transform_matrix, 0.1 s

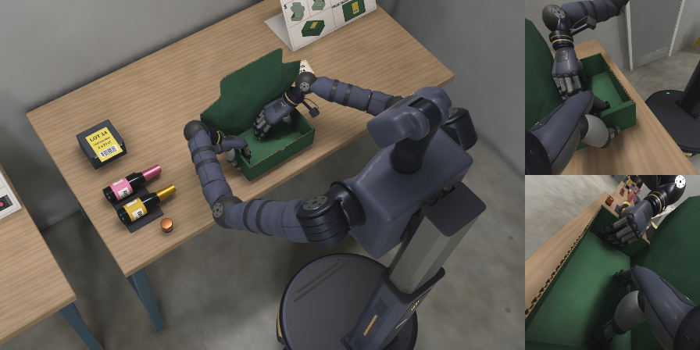R 564 -39 796, 1 2 -100, 21 98 2, 96, tips 16 -9 122, 21 106 124, 5 105 125, -12 106 122, -28 104 102. L 507 140 816, -42 -2 -91, 4 100 -3, 4, tips 14 -37 123, 22 -56 125, 3 -55 126, -13 -55 121, -29 -55 109. Base. Camera -336 769 2502, 39 -34 -86, -60 -80 4
right matrix: -0.978 0.207 0.012 0.564 0.207 0.978 0.022 -0.039 -0.007 0.023 -1.000 0.796; gripper: 0.096; thumb: 0.016 -0.009 0.122; index: 0.021 0.106 0.124; middle: 0.005 0.105 0.125; ring: -0.012 0.106 0.122; little: -0.028 0.104 0.102
left matrix: -0.909 0.036 -0.415 0.507 0.048 0.999 -0.017 0.140 0.414 -0.035 -0.910 0.816; gripper: 0.004; thumb: 0.014 -0.037 0.123; index: 0.022 -0.056 0.125; middle: 0.003 -0.055 0.126; ring: -0.013 -0.055 0.121; little: -0.029 -0.055 0.109
base: 0.000 0.000 0.000

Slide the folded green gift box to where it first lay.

right matrix: -0.980 0.201 0.000 0.559 0.201 0.979 0.007 -0.040 0.001 0.007 -1.000 0.812; thumb: 0.017 -0.009 0.122; middle: 0.006 0.105 0.126
left matrix: -0.907 0.031 -0.419 0.508 0.042 0.999 -0.017 0.140 0.418 -0.033 -0.908 0.818; gripper: 0.000; thumb: 0.014 -0.039 0.123; index: 0.022 -0.055 0.125; middle: 0.003 -0.054 0.126; ring: -0.013 -0.054 0.121; little: -0.030 -0.054 0.109
